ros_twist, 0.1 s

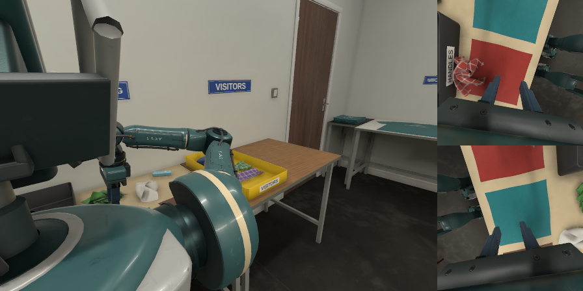R 414 -124 962, 7 12 -99, 100 0 7, 41. L 409 100 959, 7 -12 -99, -100 0 -7, 42. Base. Camera -183 -56 1287, 75 -59 -30, -63 -78 -2

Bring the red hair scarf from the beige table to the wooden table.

right_twist: {linear: {x: 0.000, y: 0.000, z: 0.000}, angular: {x: 0.00, y: 0.00, z: 0.00}}
right_gripper: {position: 0.041}
left_twist: {linear: {x: 0.000, y: 0.000, z: 0.000}, angular: {x: 0.00, y: 0.00, z: 0.00}}
left_gripper: {position: 0.042}
cmd_vel: {linear: {x: 0.000, y: 0.119}, angular: {z: 0.00}}
